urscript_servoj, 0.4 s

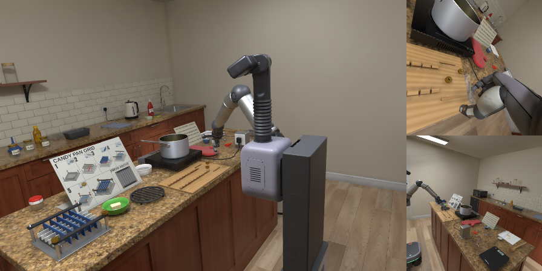R joints 146 9 -22 101 -44 -16 69, 521 -381 141, 0 0 -100, 64 -77 0, 24, tips 12 14 105, 13 65 106, 5 36 62, -8 34 55. Torso joints 826. Base. Camera -354 925 657, 57 -78 -26, -82 -57 -8
servoj([2.5528, 0.1491, -0.3816, 1.7554, -0.7737, -0.2860, 1.1957])
rq_move(178)
set_thumb([0.012, 0.014, 0.105])
set_index([0.013, 0.065, 0.106])
set_middle([0.005, 0.036, 0.062])
set_ring([-0.008, 0.034, 0.055])
set_torso([0.826])
set_base([0.000, 0.000, 0.0000])

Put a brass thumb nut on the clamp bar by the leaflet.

servoj([2.5619, 0.5238, -0.1997, 1.6274, -0.9659, -0.2582, 0.7226])
rq_move(177)
set_thumb([0.013, 0.014, 0.105])
set_base([0.000, 0.000, -0.0003])
